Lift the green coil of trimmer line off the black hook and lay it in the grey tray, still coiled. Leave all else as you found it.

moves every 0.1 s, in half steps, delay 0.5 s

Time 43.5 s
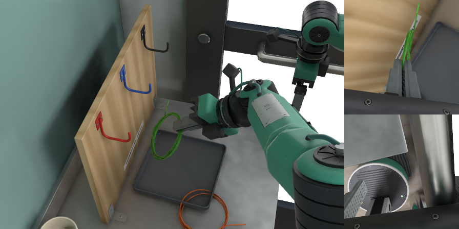C549 R571688429500600499533501594110e659654406 L493682397423560519563578507002e542599308

hold
hold
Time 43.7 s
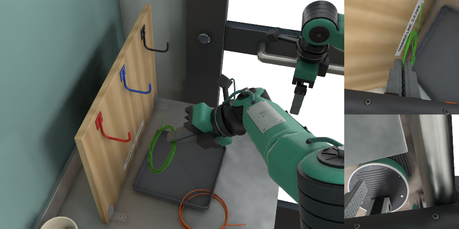C549 R571688429500600499533501594110e659654406 L491686394422561515562579504002e543600308

hold
L500498497
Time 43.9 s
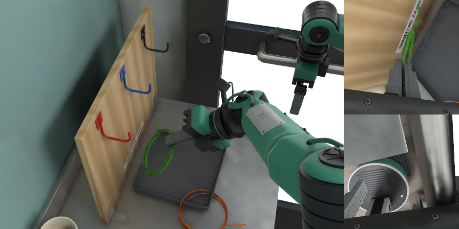C549 R571688429500600499533501594110e659654406 L490686393421560514561579503002e544601309

hold
L500498497
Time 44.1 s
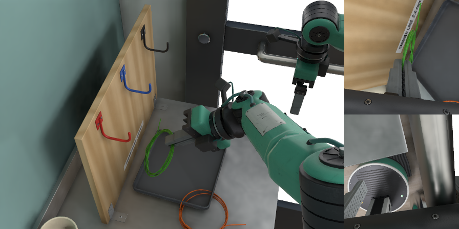C549 R571688429500600499533501594110e659654406 L490686393421560514561579503002e544601309

hold
hold
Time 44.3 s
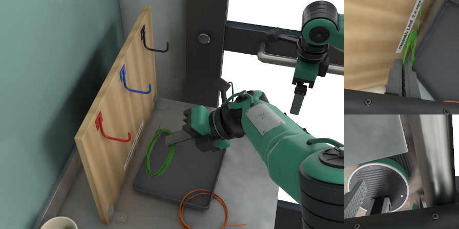C549 R571688429500600499533501594110e659654406 L490686393421560514561579503002e544601309

hold
hold
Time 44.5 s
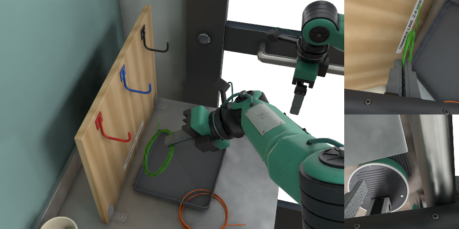C549 R571688429500600499533501594110e659654406 L490686393421560514561579503002e544601309

hold
hold
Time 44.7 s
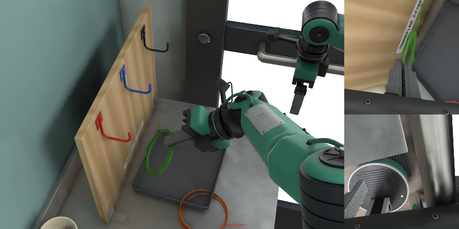C549 R571688429500600499533501594110e659654406 L490686393421560514561579503002e544601309

L506512497
L509528498499500499500
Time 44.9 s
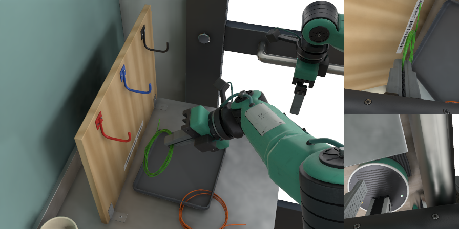C549 R571688429500600499533501594110e659654406 L490686393421560514561579503002e544601309

L514540498500500492500
L518542500501500483500
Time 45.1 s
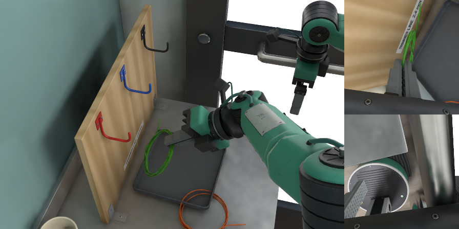C549 R571688429500600499533501594110e659654406 L490686393421560514561579503002e544601309

L526548499501500475500e517516509
L530550500502500469500
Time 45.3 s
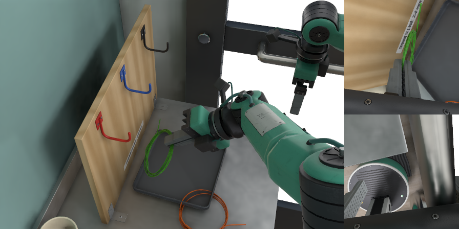C549 R571688429500600499533501594110e659654406 L490687393421560514561579503002e545602309

L534552499502500466500
L537548499502500466500
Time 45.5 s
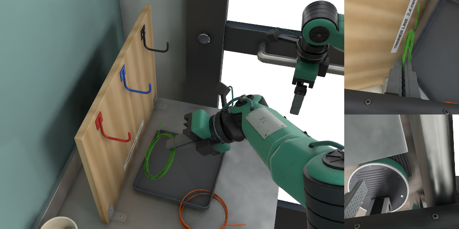C549 R571688429500600499533501594110e659654406 L491691393422561514562578503002e546603310

L534540499503500470500
L531532499501500475500
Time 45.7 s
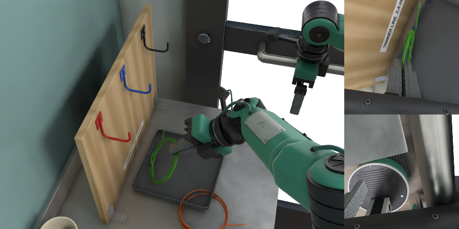C549 R571688429500600499533501594110e659654406 L493696394427567514568573503002e548606310

L524524497501500480500
L517516498502500487500
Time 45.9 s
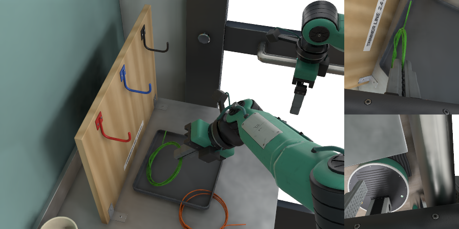C549 R571688429500600499533501594110e659654406 L497703394438577514578562504002e550608311

L509506498
hold
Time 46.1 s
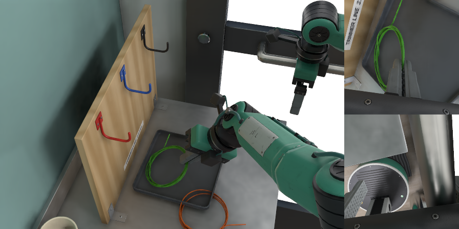C549 R571688429500600499533501594110e659654406 L500707394445582515584555504002e551609311

hold
L502496496500500500527
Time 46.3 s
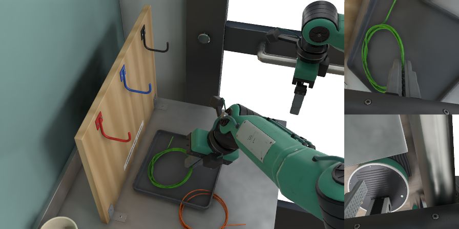C549 R571688429500600499533501594110e659654406 L503711394453587515588547504002e553611311

hold
L503498497
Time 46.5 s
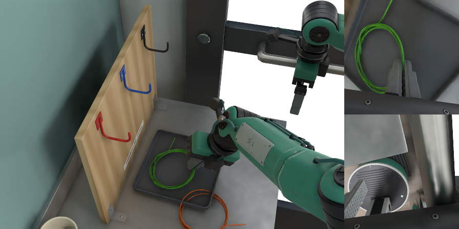C549 R571688429500600499533501594110e659654406 L504713394456589515590544505002e554613312

L503498497
L504494496
L507482493
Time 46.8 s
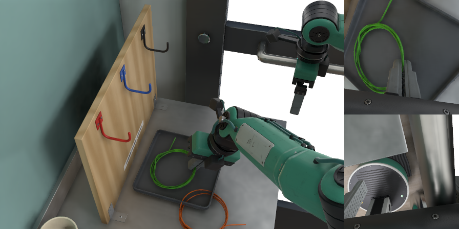C549 R571688429500600499533501594110e659654406 L504713394456588515590544505002e554613312

L513468491
L520448490e459468472
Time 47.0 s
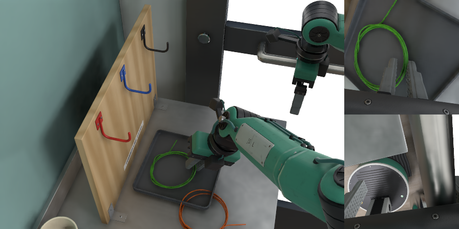C549 R571688429500600499533501594110e659654406 L504713394456589515590544505029e554613312

L526432487499500499500e452458468
L527418489e452454468
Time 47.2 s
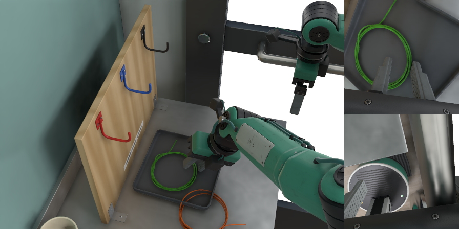C549 R571688429500600499533501594110e659654406 L504713394456589515590544505029e554613312

L526408490e456452469
L522408491e463450474
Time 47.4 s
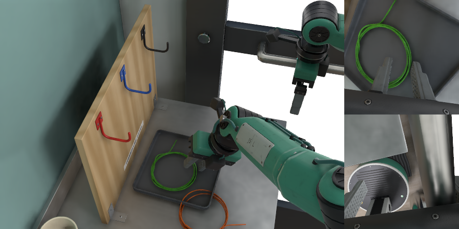C549 R571688429500600499533501594110e659654406 L505710394456589515590544505029e551611309

L520414493e468454480
L516430494
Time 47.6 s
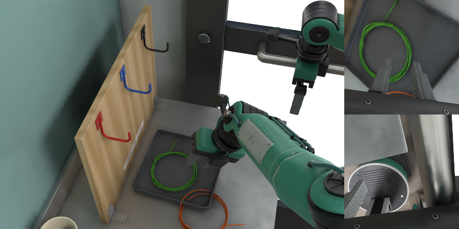C549 R571688429500600499533501594110e659654406 L508704393456588515590544505029e545606305

L512446495
L507468496
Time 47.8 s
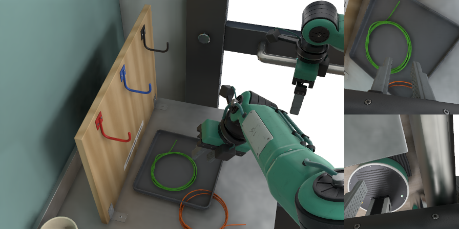C549 R571688429500600499533501594110e659654406 L511695392456589515590544505029e540601301

hold
hold
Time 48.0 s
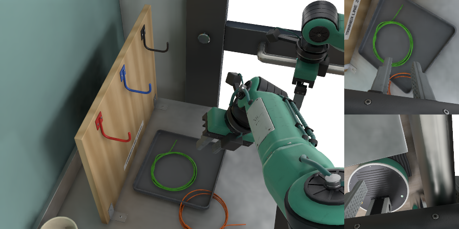C549 R571688429500600499533501594110e659654406 L512688391456589515590544505029e538598299

hold
hold
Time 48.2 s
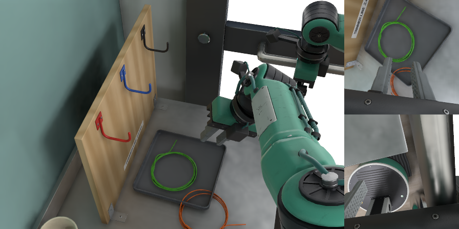C549 R571688429500600499533501594110e659655406 L514680391456589515590544505029e535594297

hold
hold
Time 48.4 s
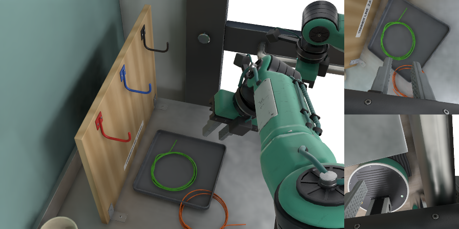C549 R571688429500600499533501594110e659655406 L515676391457589515590543505029e534592296

hold
hold
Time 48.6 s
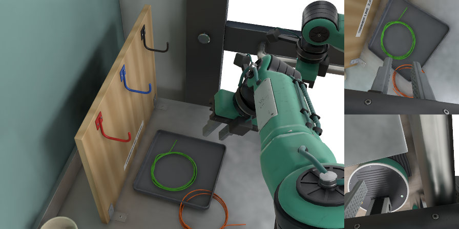C549 R571688429500600499533501594110e659655406 L515676391457589515590543505029e534592296

hold
hold
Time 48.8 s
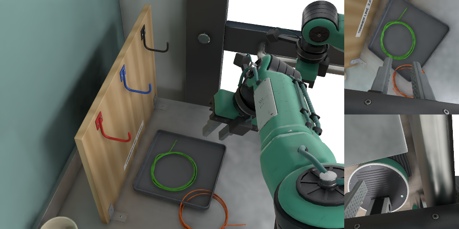C549 R571688429500600499533501594110e659655406 L515676391457589515590543505029e534592296

hold
hold
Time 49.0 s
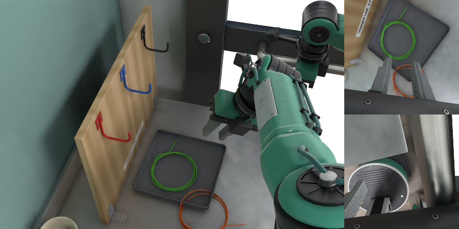C549 R571688429500600499533501594110e659655406 L515676391457589515590543505029e534592296

hold
hold
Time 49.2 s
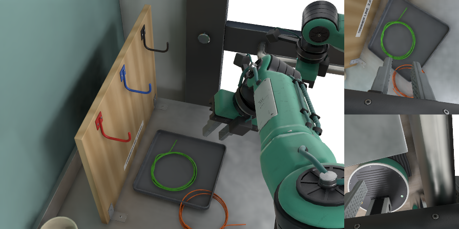C549 R571688429500600499533501594110e659655406 L515676391457589515590543505029e534592296

done
